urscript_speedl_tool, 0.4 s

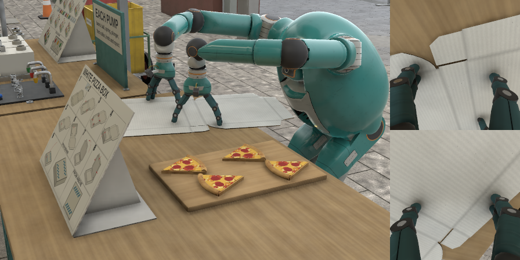R -111 630 1863, -1 100 -1, -74 0 67, 126, tips 0 -75 145, 12 75 146, -12 75 146. L 6 630 1670, -1 100 0, -99 -1 11, 126, tips 0 76 145, 12 -75 146, -12 -75 146. Base. Camera 647, 0 37 93, 100 0 0

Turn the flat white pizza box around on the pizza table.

speedl(in_tool([-0.003, -0.004, 0.000, 0.00, 0.00, 0.00]), a=5) # right
rq_move(0) # right
set_thumb([0.000, 0.000, 0.000]) # right
set_index([0.000, 0.000, 0.000]) # right
set_middle([0.000, -0.002, 0.000]) # right
speedl(in_tool([0.000, -0.005, -0.001, 0.00, 0.00, 0.00]), a=5) # left
rq_move(0) # left
set_thumb([0.000, 0.000, 0.000]) # left
set_index([0.000, 0.000, 0.000]) # left
set_middle([0.000, 0.000, 0.000]) # left
set_base([0.000, 0.000, 0.000])
